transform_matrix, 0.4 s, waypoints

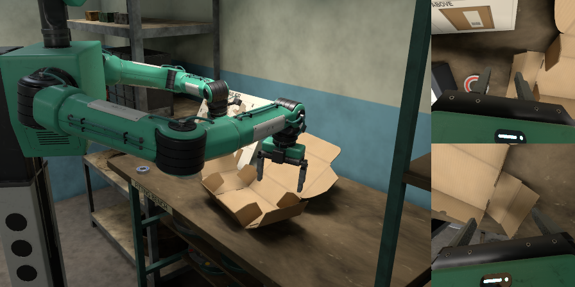R 681 -205 159, -5 6 -100, 84 -54 -7, 110. L 548 182 136, 9 9 -99, 36 -93 -5, 47. Base. Camera 431 -1245 669, 6 94 -35, 100 -7 -1
right matrix: 0.541 0.840 -0.048 0.681 0.841 -0.538 0.061 -0.205 0.025 -0.074 -0.997 0.159; gripper: 0.110
left matrix: 0.929 0.359 0.093 0.548 0.351 -0.932 0.094 0.182 0.120 -0.055 -0.991 0.136; gripper: 0.047
base: 0.000 0.000 0.000

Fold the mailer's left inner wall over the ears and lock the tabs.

right matrix: -0.191 0.982 0.002 0.670 0.982 0.191 0.003 -0.161 0.002 0.002 -1.000 0.133
left matrix: 0.927 0.363 0.094 0.549 0.353 -0.929 0.113 0.185 0.128 -0.072 -0.989 0.135; gripper: 0.000
